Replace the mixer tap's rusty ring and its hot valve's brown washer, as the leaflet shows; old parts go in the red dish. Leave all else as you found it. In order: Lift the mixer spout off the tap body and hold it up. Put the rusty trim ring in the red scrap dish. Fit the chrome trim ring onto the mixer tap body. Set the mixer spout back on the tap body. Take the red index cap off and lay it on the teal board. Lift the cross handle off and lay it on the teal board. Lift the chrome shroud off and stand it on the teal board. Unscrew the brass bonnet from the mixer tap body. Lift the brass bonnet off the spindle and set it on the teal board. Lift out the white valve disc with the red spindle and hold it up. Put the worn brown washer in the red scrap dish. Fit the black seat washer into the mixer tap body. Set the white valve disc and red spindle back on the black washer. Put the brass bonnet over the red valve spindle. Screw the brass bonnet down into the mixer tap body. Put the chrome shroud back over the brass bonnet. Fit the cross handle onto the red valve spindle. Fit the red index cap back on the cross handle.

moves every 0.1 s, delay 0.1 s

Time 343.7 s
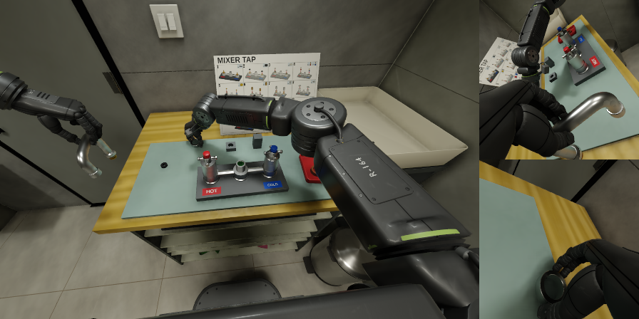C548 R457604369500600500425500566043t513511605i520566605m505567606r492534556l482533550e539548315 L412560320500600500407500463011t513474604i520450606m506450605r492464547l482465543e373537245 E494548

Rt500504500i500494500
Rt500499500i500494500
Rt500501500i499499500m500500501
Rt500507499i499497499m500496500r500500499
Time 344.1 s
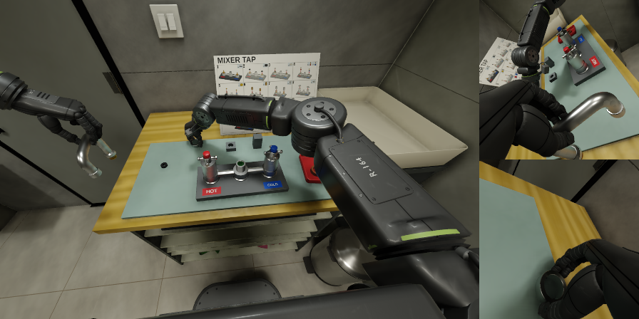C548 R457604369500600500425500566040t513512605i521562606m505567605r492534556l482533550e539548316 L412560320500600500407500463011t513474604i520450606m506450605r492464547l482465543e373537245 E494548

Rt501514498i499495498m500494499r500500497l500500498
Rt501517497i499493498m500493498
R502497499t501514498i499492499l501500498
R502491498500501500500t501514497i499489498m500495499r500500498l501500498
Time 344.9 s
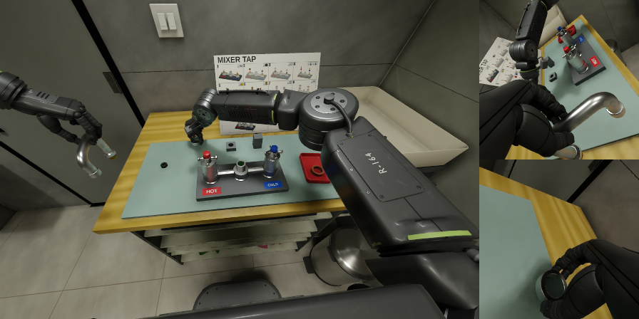C548 R460599366500600500428500569034t512515604i521562605m506562604r492534551l483533546e542544315 L412560320500600500407500463011t513474604i520450606m506450605r492464547l482465543e373537245 E494548

R545471459500513500500r500500498l500501498
R547473456500514500500
R549475454499514500500e546468487
R549477453499514500500r500501499l500501499e545470484
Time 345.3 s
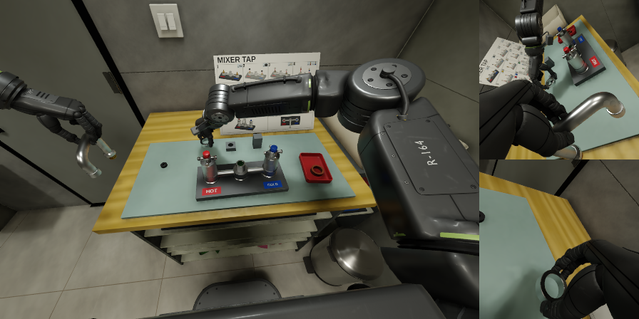C548 R473590354499600501439499579034t512515604i521562606m506562604r492534549l482534544e557532314 L412560320500600500407500463011t513474604i520450606m506450605r492464547l482465543e373537245 E494548

R550479453499514499500
R550481452499514499500
R549485454499514499500
R546490457499513500500r500501499l500501500
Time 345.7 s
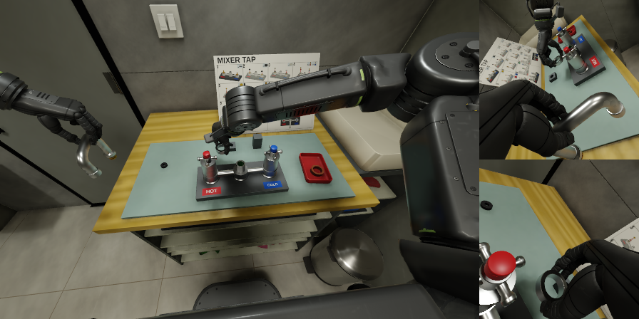C548 R488584339500600501452499588034t512515604i521562606m506562604r492534548l482534543e572523309 L412560320500600500407500463011t513474604i520450606m506450605r492464547l482465543e373537245 E494548

R538497465499510500500e528492484
R525504476499507500500
R514507487499504499500
R506506494
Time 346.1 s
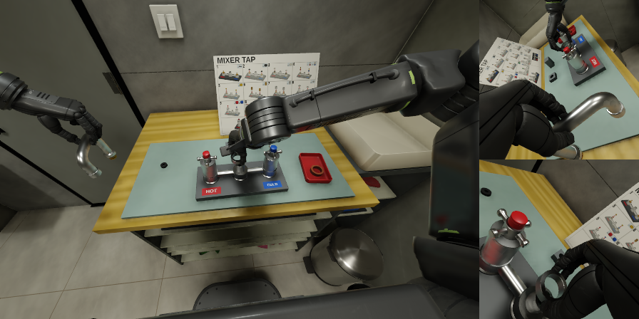C548 R499583329499600501462499592034t512515604i521562606m506562604r492535547l482535543e582520303 L411560321500600500407500463011t513474604i520450606m506450605r492464547l482465543e373537245 E494548

hold
hold
hold
hold
R502499499t503515498r499501499
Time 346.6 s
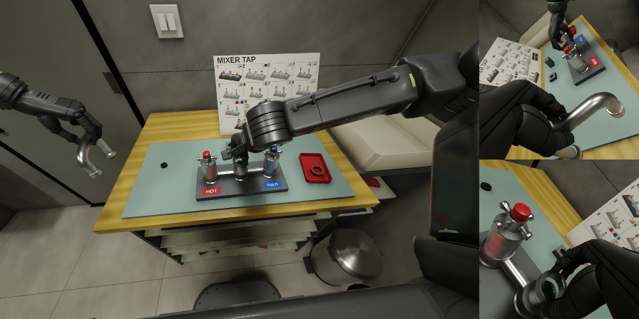C548 R500585328500600500463500593034t512515604i521562606m506562604r492535547l482535543e583520303 L411560321500600500407500463011t513474604i520450606m506450605r492464547l482465543e373537245 E494548

R503500498
R504501498
R503503498
R502504499
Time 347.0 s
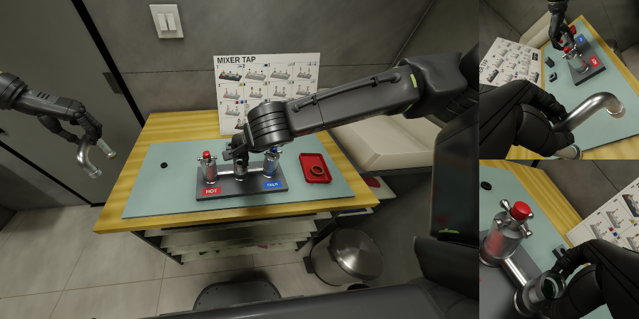C548 R501585327500600500463500593034t513515605i521562606m506561604r491536547l482535543e583521303 L411560321500600500407500463011t513474604i520450606m506450605r492464547l482465543e373537245 E494548

R501506499
R501506499
R501507499
R501506499
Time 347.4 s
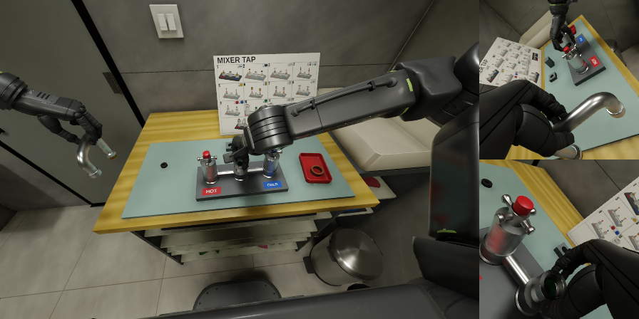C548 R501587327500600500463500593034t513515605i521562606m506561604r491536547l482535543e583522303 L411560321500600500407500463011t513474604i520450606m506450605r492464547l482465543e373537245 E494548

R501506499
R501506499
R501506499
R501506499
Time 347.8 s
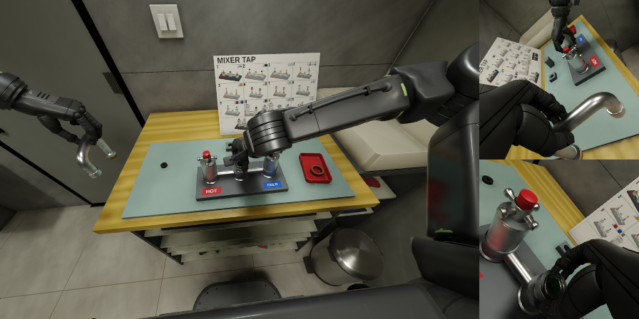C548 R501589328500600500463500593034t513515605i521562606m506561604r491536547l482535543e583523304 L411560321500600500407500463011t513474604i520450606m506450605r492464547l482465543e373537245 E494548

R501506499
R501506499 Lt502474489
R501506499
R501506499
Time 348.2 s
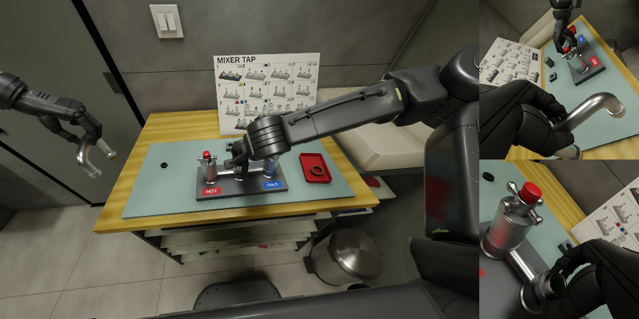C548 R501591328500600500463500593034t513515605i521562606m506561604r491536547l482535543e583524305 L411560321500600500407500463011t512474604i520450606m506450605r492464547l482465543e373537245 E494548

R501507499
hold
R501503499
Rt501515497
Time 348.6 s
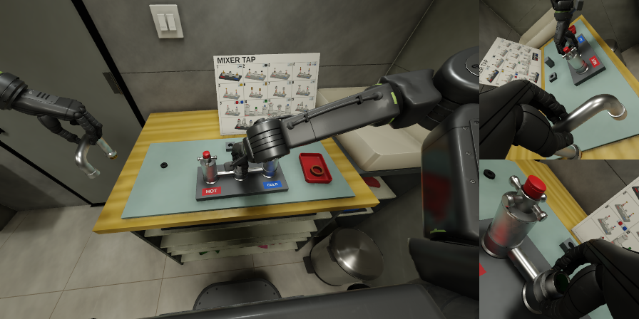C548 R501593328500600500462500593034t513515605i521562606m506561604r491536547l482535543e582525306 L411560321500600500407500463011t512474604i520450605m506449605r492464547l482465543e373537245 E494548

hold
hold
R501499499
hold
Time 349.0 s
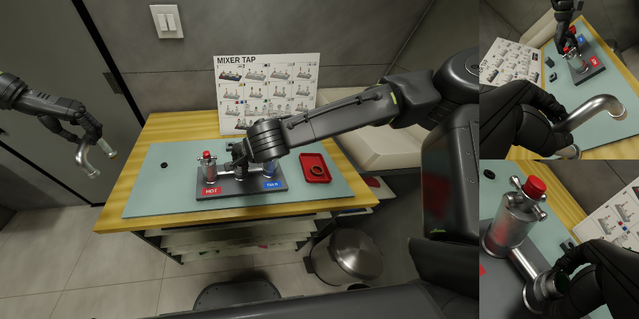C548 R501593328500600500462500593034t513515605i521562606m506561604r491536547l482535543e582526306 L411560321500600500407500463011t512474604i520450605m506449605r492464547l482465543e373537246 E494548

hold
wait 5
R501501499t501511499i499492499m500498500 L506493499
R502503499t500503500i500498500m500499500 L512487499500501500500
Rt500499500i500501500m500501500 L527479498500503500500t504474489
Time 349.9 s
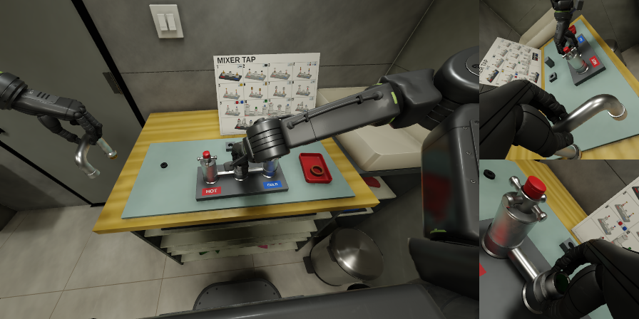C548 R501593328500600500463500593034t513515605i521562606m506562604r491536547l482535543e582525306 L412560321500600500407500463011t512474604i520450605m506449605r492464547l482465543e373537245 E494548

R502502499500499500500t500499500i500501500m500501500 L541475498500504500500e508481514
R502494499t500498500i500502500m500502500 L554475497500504500500e511476517
R502484499t501498500i500503500m500503500 L561476497500505500500
R503466499t501494500i500508500m500507501r500500501l500500501 L565479496500505500500
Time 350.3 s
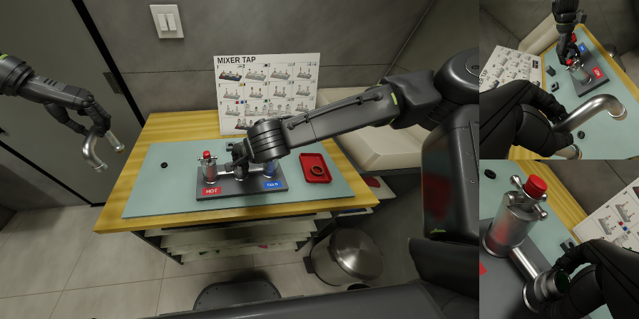C548 R501593328500600500462500592037t512513605i521563606m506563604r491536547l482535543e583526305 L422553320500600500406500466011t512474604i520450605m506449605r492464547l482465543e375532249 E494548

R504450499t500496500i499507500r500499503l500498502 L566481496500505500500
R509439500i499504500r501497504l501498505e515473479 L567485495500505500500
R516436501r500498505l500499503e520475475 L567487496500505499500
R526441503r500499503e528482472 L568490496500505499500
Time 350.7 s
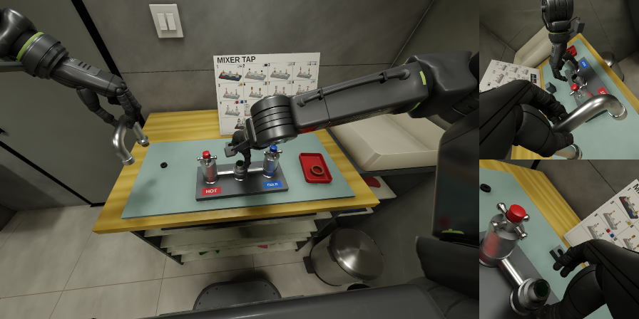C548 R502580328500600500462500592048t513509605i520570606m506569605r491535549l482534545e586519301 L443547319499600500404499471011t512474604i520450605m506449605r492464547l482465543e380524257 E494548

R537451504l500500501 L569492496500505499500e529475529
R548467506r500500502 L569496496500505499500t505474489e532476529
R557484508l500500501 L569499496500505499500e535477530
R562502508l500500501 L568503497500505499500e537480531
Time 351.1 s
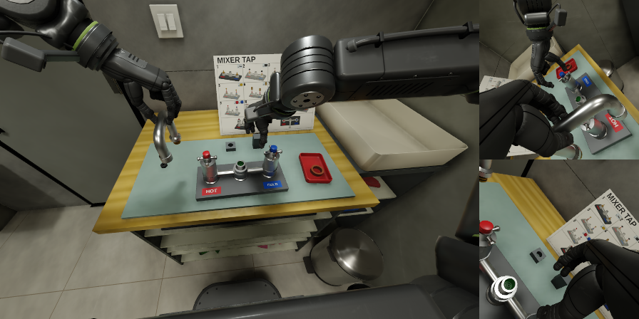C548 R512563329500600500462500592049t512508605i520570606m506570605r491534553l482534547e596516292 L464544319500600499403499477011t512474604i520450605m506449605r492464547l482465543e389516266 E494548

R564515509r500500502l500500501 L567507497501505499500e539483531
R562527508 L565514497501505499500e540488531
R559533508l501500501 L561522496501505499500e539493530
R555538507 L552532497500505499500e534500528
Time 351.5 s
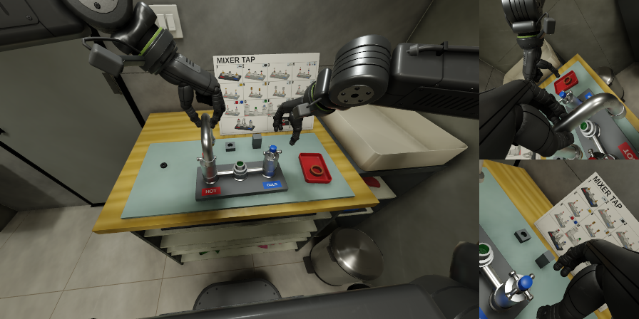C548 R532566332500600500462500592049t512508605i520570606m506570605r492533555l481534549e611526281 L485546318500600500402500482011t513474604i520450605m506449605r492464547l482465543e401509275 E494548

R550539506 L540539497500504499500e527505525
R540534505 L525538498500503499500
R528526503l500499501 L512532498
R515515501 L504520498
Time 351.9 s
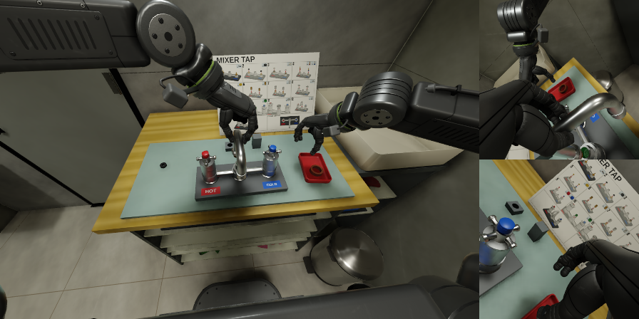C548 R548578335499600500462500592049t512508605i520570606m506570605r492534555l482534549e620538271 L500557317500600499401500487011t513474604i520450605m506449605r492464547l482465543e410510283 E494548

hold
L499503499
hold
hold
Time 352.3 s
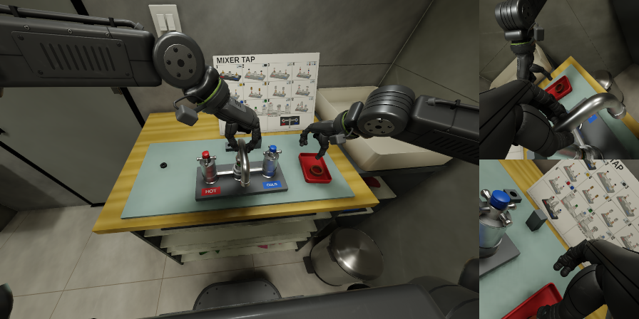C548 R553582335500600500462500592049t512508605i520570606m506570605r492534556l482533550e622541268 L501562317500600500401500487011t513474604i520450605m506449605r492464547l482465543e411511285 E494548

hold
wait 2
R497499499 L497499499
L496499499
hold
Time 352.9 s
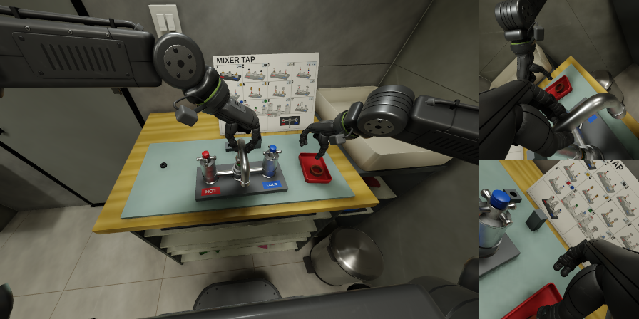C548 R552582335500600500462500592049t512508605i520570606m506570605r492534556l482533550e622541268 L501563317500600500401500487011t513474604i520450605m506449605r492464547l482465543e411511285 E494548

hold
L499499498
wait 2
L499499499
L499499502498499499500
L500499504497498499500
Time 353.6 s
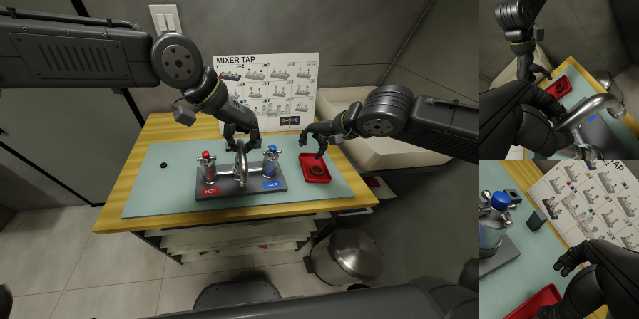C548 R552582335500600500462500592049t512508605i520570606m506570605r492534556l482533550e622541268 L501563317500600500401500487011t513474604i520450605m506449605r492464547l482465543e410512285 E494548

L500501503
L500502501
L499504499
L499505499
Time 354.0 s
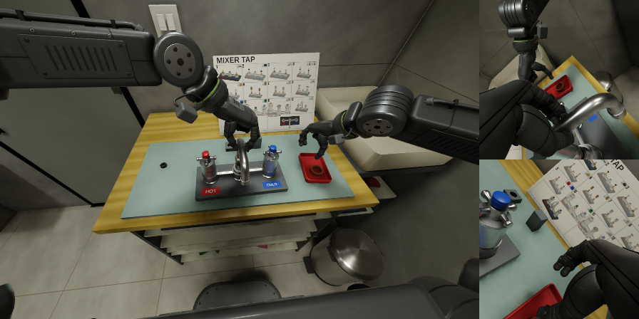C548 R552582335500600500462500592049t512508605i520570606m506570605r492534556l482533550e622541268 L501563318501600497401501486011t513474604i520450605m506449605r492464547l482465543e411513286 E494548

L499505499
L499504499
hold
L499501499
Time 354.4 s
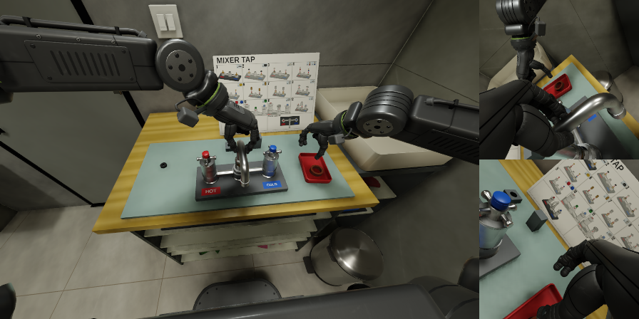C548 R552582335500600500462500592049t512508605i520570606m506570605r492534556l482533550e622541268 L501565318501600497401501486011t513474604i520450605m506449605r492464547l482465543e411513286 E494548

hold
hold
hold
L499500498t505469485i497517493m499513493
L499502498t507462477i496521490m498518490
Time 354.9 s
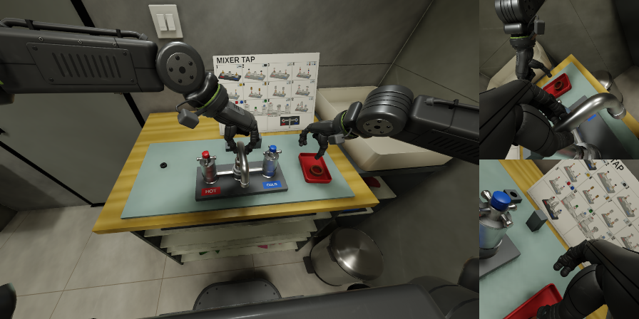C548 R552582335500600500462500592049t512508605i520570606m506570605r492534556l482533550e622541268 L501565318501600497401501486011t513474604i520450605m506449605r492464547l482465543e411514286 E494548

L499504498t507461476i496522489
L499505499t505468484i496518493m498515493
Lt501489497i499506498m498505498
Lt500501500i500499500m499500500
